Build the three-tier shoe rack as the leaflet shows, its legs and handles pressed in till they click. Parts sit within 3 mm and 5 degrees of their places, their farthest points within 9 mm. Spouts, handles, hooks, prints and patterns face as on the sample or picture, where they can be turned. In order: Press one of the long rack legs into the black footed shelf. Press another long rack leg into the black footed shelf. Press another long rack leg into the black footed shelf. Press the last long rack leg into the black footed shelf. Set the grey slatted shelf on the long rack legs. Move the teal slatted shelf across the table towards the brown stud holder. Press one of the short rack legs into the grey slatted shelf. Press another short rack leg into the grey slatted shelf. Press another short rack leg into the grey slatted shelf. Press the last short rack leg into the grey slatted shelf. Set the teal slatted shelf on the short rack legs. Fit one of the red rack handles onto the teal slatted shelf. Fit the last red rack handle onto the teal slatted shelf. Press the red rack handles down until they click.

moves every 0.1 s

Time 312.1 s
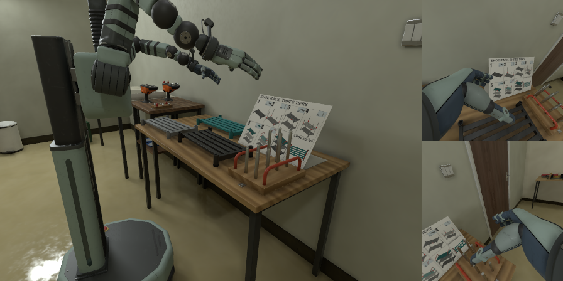C519 R525503436553555565576502435081t513490603i518589604m503590605r489590602e437441455 L500521564538553424416485448081t513510603i518411604m503411605r489410602e392478600

R499500499 L499499499
hold
Li501500500r500509501
Lm501500500r500536496
Li502500500m502500500r502554473
Lr502546457
Lr502523461
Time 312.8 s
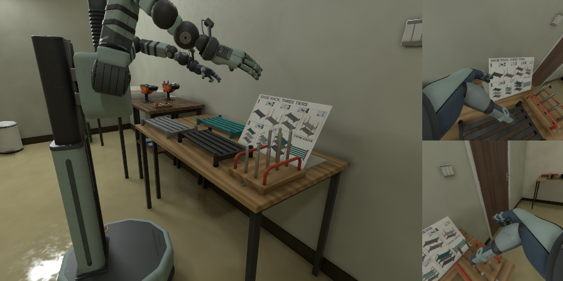C519 R525503436553555565576502435081t513490603i518589604m503590605r489590602e437441455 L500521564538553424416485448081t513510603i519411604m505411605r491462580e392478600

Lr501505479
Lr500501493
Lr500500496
Lr500499496
Ri501500500r500491501
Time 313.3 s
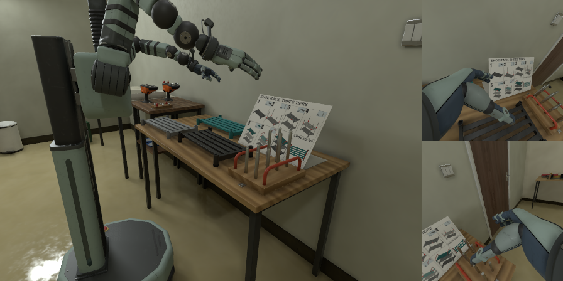C519 R525503436553555565576502435081t513490603i518589604m503590605r489590602e437441455 L500521564538553424416485448081t513511603i520411604m505411605r491467556e392478600

Rm501500500r500464495
Ri502500500m502500500r502446473
Rr502455456
Rr502478459
Rr501496477
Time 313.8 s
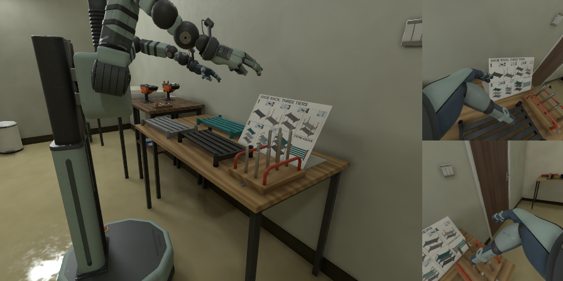C519 R525503436553555565576502435081t513490603i520589604m505590605r491534560e437441455 L500521564538553424416485448081t513511603i520411604m505411605r492466555e392478600

hold
Ri500499501r500500497 Li500501501
R500503500498498501500t500503501i500494501m500496500 L501500497502501500500t500496501i500506501m500504500
R501509502495496502500t500507501i500490501m500493500 L503502495504501501500t500493501i500510501m500507500
R503516504492494504500t500510501i500489500m500490500 L505503492506502502500t500490501i500511500m500510500
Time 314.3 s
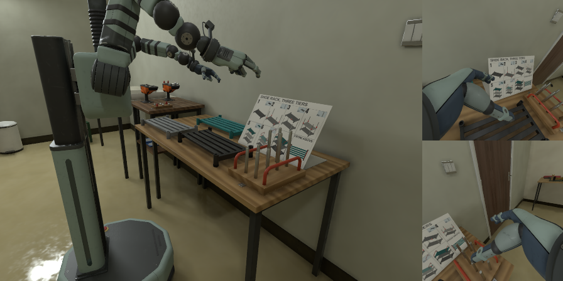C519 R525505437550559564579501438076t513494604i520580607m505585605r491534555e438441455 L501522563536556426416486448076t513506604i520420607m505415605r492466555e394477599

R504521505490492505500t500511500m500489500 L506504490508503503500t500489500m500511500
R504522506488490506500t500511500i500494499m500489500 L507505489510504504500t500489500i500506499m500511500
R504522506487489507500t500511500i500493500m500488500 L507506488512504504500t500489500i500507500m500512500
R504524507487489506500t500511500i500490500m500488500 L508507485512504504500t500489500i500510500m500512500
R504527509487488505500t500512500i500489500m500488500 L510508483512504504500t500488500i500511500m500512500
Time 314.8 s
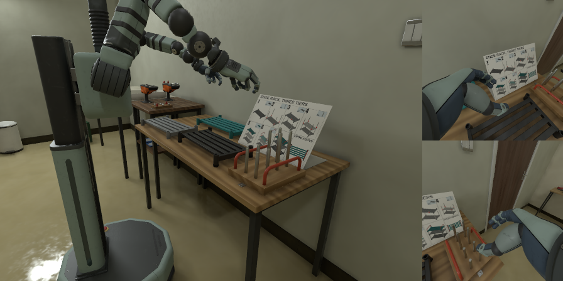C519 R528518441531577556589497454045t513510604i520568605m505567605r491534555e446444456 L505526557526572436413489452045t513490604i520432605m505433605r492466555e403469593

R504528511487487505500t500503500i500495500m500496500 L510509483512504504500t500499500i500502500m500502500
R503527512488487504500t501517497i500492499m500492498r500500499 L509508483512505504500t501482497i500508499m500508498r500500499
R502523512488487504500t500499500i500499500m500498500r501500500 L508508484512505503500t500501500i500502500m500502500r500500501
R502520512488487504500t500501500i500496500m500497500r500500501 L507508484512505503500t500498500i500505500m500504500r500500501
R502519513489486503500t500503500i500498500m500498500r500500501 L506509484512505503500t500494499i500504500m500503500r500500501
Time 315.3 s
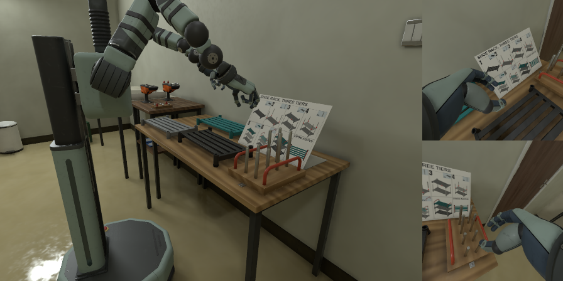C519 R529532447512590541598497478031t513517604i520561605m505560605r492534556e455450460 L510531550516586452409493459031t513483604i520439605m505440605r492466556e415462582

R502518514489485502500t502529491i499486497m500487496r500500498e511507503 L507509483512505503500t503469489i499515496m500514495r500500498
R502516515490484502500t500500501i500499500m500499500r500500499e508504498 L507509482512505502500t500501500i500501500m500500501r500500499
R501514514490485501500t499494501e506502497 L506509482513505502500t499508502m500497501
R501512515490485501500m500507502r500500501e506504500 L505510481512506503500r500500501
R502509516490484500500e506505502 L505510481512506503500
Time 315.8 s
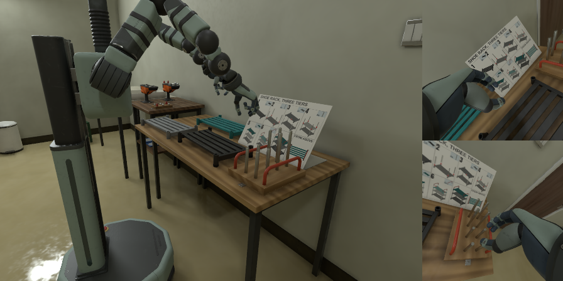C519 R530541455500597524600498507026t512520604i520559605m505559605r492534555e459452461 L514537541507595471406497467026t512480604i520441605m505441605r492466555e425458568

R503507517491484500500e505504500 L505512481512506502500
R503505518491484499500e504501498 L504512480512506502500
R503502517491484498500e502500496 L503511481511505502500
R503498517492484498500e502501499 L502509484510505501500
R503496515493485498500 L501508486509505501500
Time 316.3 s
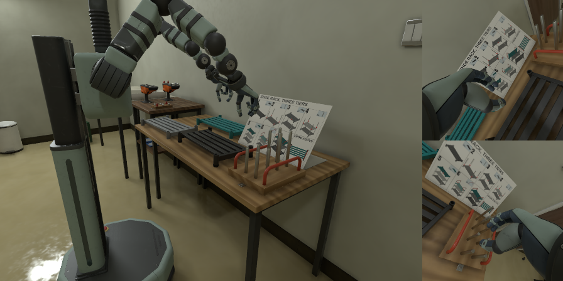C519 R533542463497600508593500536028t512519604i520559605m505560605r492534555e460452460 L516543532502600491403499477028t512481605i520441605m505440605r491466556e434458554

R502496513494487498500e503502501 L501506488507504501500
R502496511495489498500e502500496 L501506490506503501500
R502496508497491498500e502499495 L501506491506503501500
R500497505498494498500e502500497 L500504493504502500500
hold
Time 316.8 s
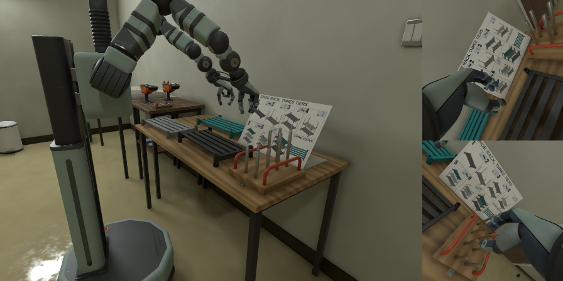C519 R534541467500600500586500551028t512519604i520559605m505560605r492534555e460452459 L517546527500600500402500482028t512481605i520441605m505440605r491466556e437459546

hold
R499499501
hold
hold
L498498501
hold
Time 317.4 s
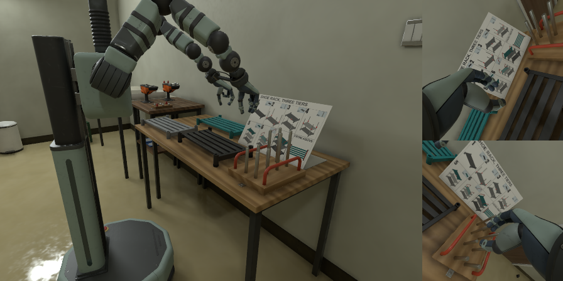C519 R534541467500600500586500551028t512519604i520559605m505560605r492534555e460452459 L517546528500600500402500481028t512481605i520441605m505440605r491466556e437459546

hold
hold
B500499500
B501494501
B504485502
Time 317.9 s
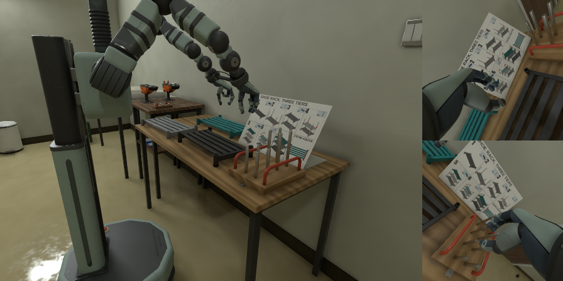C519 R535541467500600500586500551028t512519604i520559605m505560605r492534555e460452459 L517546527500600500402500481028t512481605i520441605m505440605r491466556e437459545

B507474503
B509463504
B511454505
B513448506
B514443507
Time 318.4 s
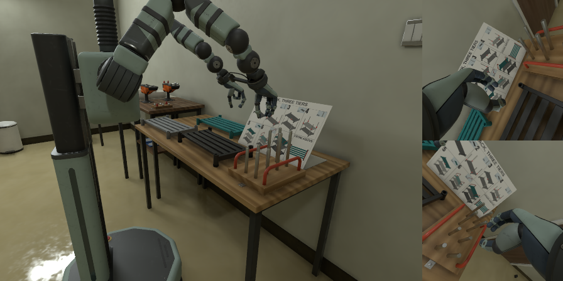C519 R549541450500600500585500552028t512519604i520559605m505560605r492534555e473452442 L530546510500600500402500480028t512481605i520441605m505440605r491466556e448459529

B515439508
B515438508
B515437508
B514440507
B514443507
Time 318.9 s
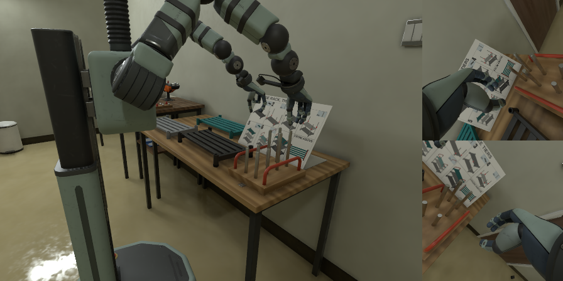C519 R568541426500600500584500555028t512519604i520559605m505560605r492534555e493452417 L548546485500600500403500477028t512481605i520441605m505440605r491466556e466459502

B512450506
B510456505
B508466504
B506475503
B504486502
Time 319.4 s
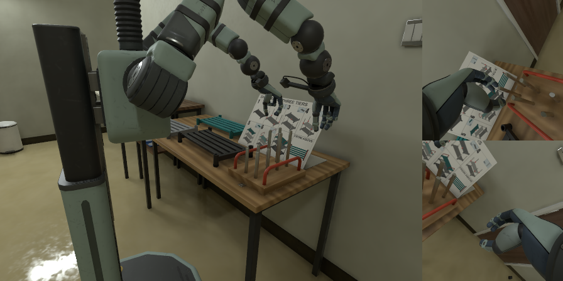C519 R580541412500600501583500556028t512519604i520559605m505560605r492534555e506452401 L559546472500600500403500475028t512481605i520441605m505440605r491466556e477459486

hold
hold
hold
hold
hold
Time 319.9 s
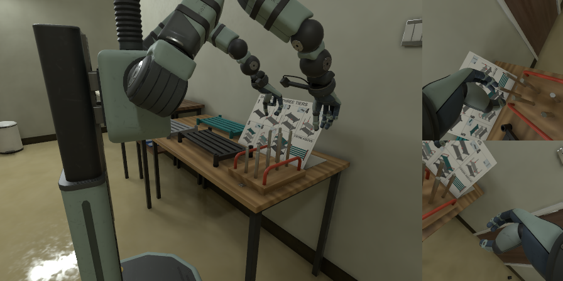C519 R580541413500600500583500556028t512519604i520559605m505560605r492534555e507452400 L559546472500600500403500475028t512481605i520441605m505440605r491466556e478459485

hold
hold
hold
hold
hold
hold
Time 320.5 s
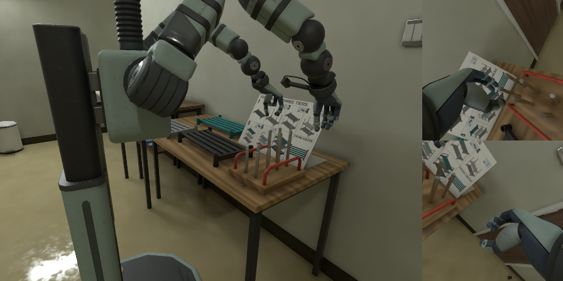C519 R580541413500600500583500556028t512519604i520559605m505560605r492534555e507452400 L559546472500600500403500475028t512481605i520441605m505440605r491466556e478459485

hold
hold
R498499500
R498498500
R498498500
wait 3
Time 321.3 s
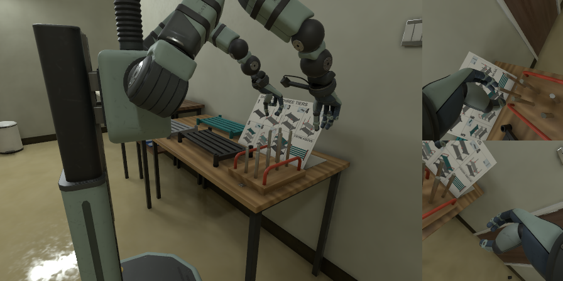C519 R580541413500600500583500556028t512519604i520559605m505560605r492534555e506452400 L559546472500600500403500475028t512481605i520441605m505440605r491466556e478459485

L499510500
L499522500
L499532501
L499536501500501500500
L498538500
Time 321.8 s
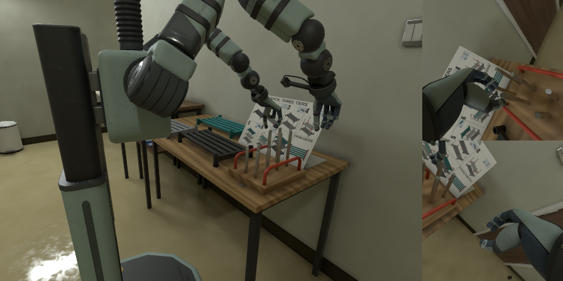C519 R580541413500600500583500556028t512519604i520559605m505560605r492534555e507452400 L559560472500600500403500476028t512481605i520441605m505440605r491466556e484465485

L498536500t500497500i500501500m500501500
L499533500t500494500i500504500m500505500
L499528501
L499522500t500495500i500505500m500505500
L499517500t500496500i500505500m500505500
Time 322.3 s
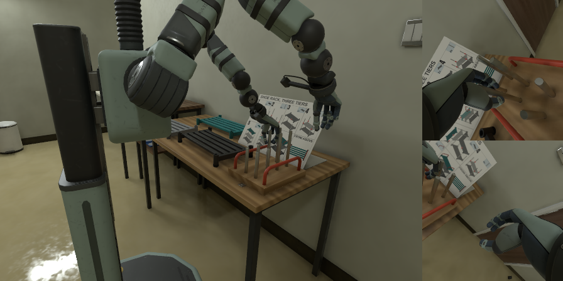C519 R580541413500600500583500556028t512519604i520559605m505560605r492534555e506452400 L559576472500600500403500476017t512475605i520446605m505446605r491466556e491475485

L499508500t500495500i500505500m500505500
L499502500t500495500i500505500m500505500
Lt500495500i500505500m500505500
Lt500495500i500505500m500505500
Lt500500499i500500499m500505500
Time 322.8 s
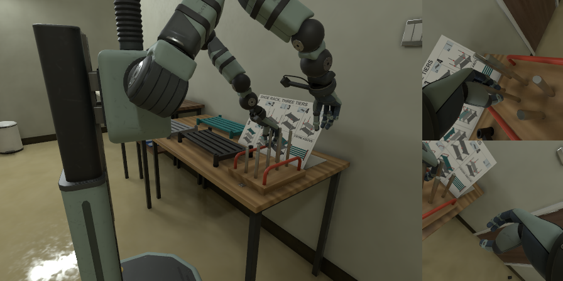C519 R580540413500600500583500556028t512519604i520559605m505560605r492534555e506452400 L559577472500600500403500476007t512471605i520451606m505452606r491466556e492477485

Lt500496498i500502499m500501499
Lt501491497i499504498m500502498r500500499
Lt501489497r500500497
hold
Lm500503499
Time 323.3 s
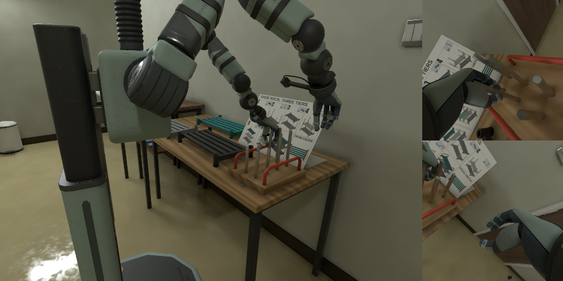C519 R580541413500600500583500556028t512519604i520559605m505560605r492534555e506452400 L559577472500600500403500476006t512469604i520451605m506452605r492466553e492477485

Li499505499r500500498
Lm499504498r500500498
L499497500r500500498
L498487500i499506498r500500498
R498500502 L498475500t501491497r500500498
R495501512 L499462500r500499498
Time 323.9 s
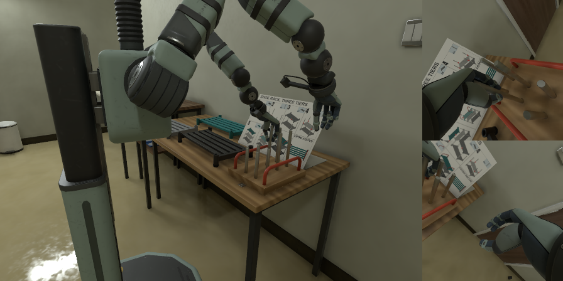C519 R580541413500600500583500556028t512519604i520559605m505560605r492534555e506452400 L559570472500600500403500476005t512469604i520451606m505453604r492466550e489473485

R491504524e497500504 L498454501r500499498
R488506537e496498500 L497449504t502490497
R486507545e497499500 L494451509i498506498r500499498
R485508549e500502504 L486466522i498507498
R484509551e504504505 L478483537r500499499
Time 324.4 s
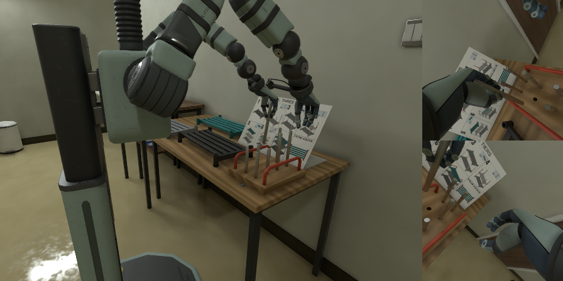C519 R574545435500600500583500556028t512519604i520559605m505560605r492534555e504451402 L555548479500600500403500476005t512469604i520451606m504453604r491465547e477459488

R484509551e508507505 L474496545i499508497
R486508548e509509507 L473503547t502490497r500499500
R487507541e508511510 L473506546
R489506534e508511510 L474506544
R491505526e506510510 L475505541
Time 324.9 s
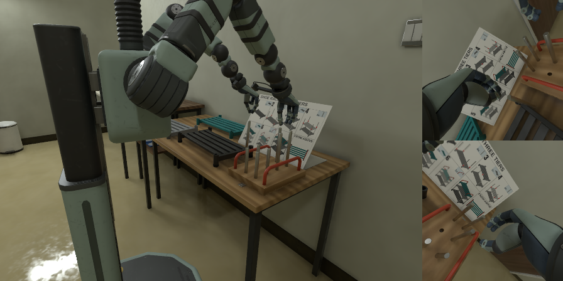C519 R568549458500600500583500556028t512519604i520559605m505560605r492534555e507455405 L542550503500600500403500476000t513463603i520456604m504455603r491464547e464457505

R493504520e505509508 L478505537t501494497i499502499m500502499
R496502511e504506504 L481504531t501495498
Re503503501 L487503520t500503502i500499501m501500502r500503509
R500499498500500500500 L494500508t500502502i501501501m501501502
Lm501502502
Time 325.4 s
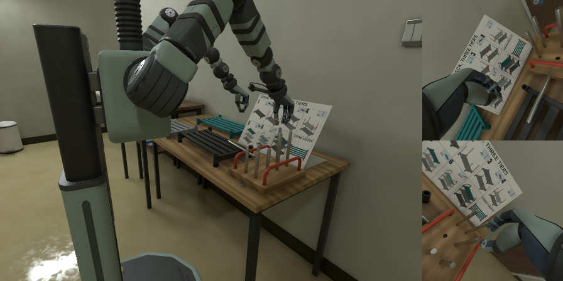C519 R566550462500600500583500556028t512519604i520559605m505560605r492534555e508457407 L535552515500600500403500476000t513464604i520455605m505456605r492467554e455459514

Lt500499500i500504500m500503500
R499499499 L500499499t500498499i499501499m500502499
R499499499 Lt500493498i499503499m499503498r500499498
Lt500495499i499501500m500502499r500500497
R503499494 L500504495500498500500t500498499i500499500m500500499r500500498
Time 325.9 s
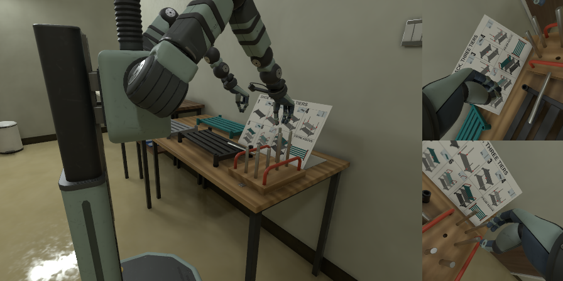C519 R566550462500600500583500556028t512519604i520559605m505560605r492534555e508457407 L535552515500600500403500476000t513463604i520456606m505457605r491466554e456459514

R508499488 L502512490500495500500t500507500i500493500m500492500r500501500
R513500481 L504522485500492500500t500515500i501487500m500486500r500500502
R518500475 L505530481500489500500t500517500i500486500m500485500
R520500472 L506533480500487500500
R520500472 L506534479500486500500t500507500m500495500
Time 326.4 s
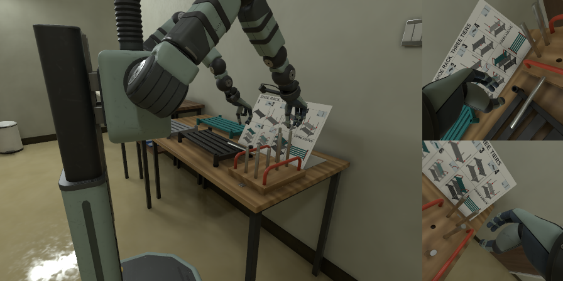C519 R575550451500600500583500556028t512519604i520559605m505560605r492534555e513457401 L538566507500600500409500458026t513480604i520441605m505442605r491466555e468463509

R518500474 L505531480500487500500
R516499477 L504527482500489499500
R513499480 L503523485500491499500
R511499484 L502519488500492500500
R507499489 L502513492500494500500
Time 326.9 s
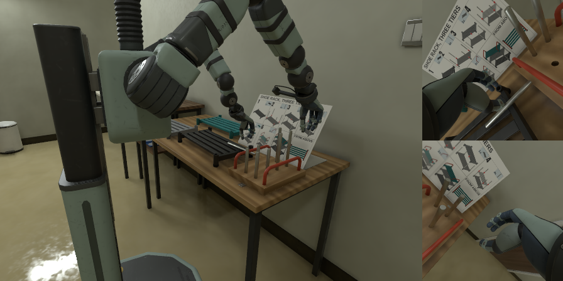C519 R583550440500600500583500556028t512519604i520559605m505560605r492534555e518457394 L540579499500600500418500442029t513482604i520441605m505441605r491466555e484472499

R502499495
hold
hold
hold
hold
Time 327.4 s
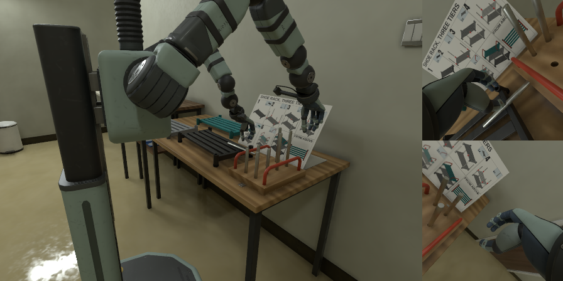C519 R583550440500600500583500556028t512519604i520559605m505560605r492534555e518457393 L540580498500600500419500442029t513482604i520441605m505441605r491466555e485474498

R500499500
hold
hold
L499501500
L500508502
L502516503
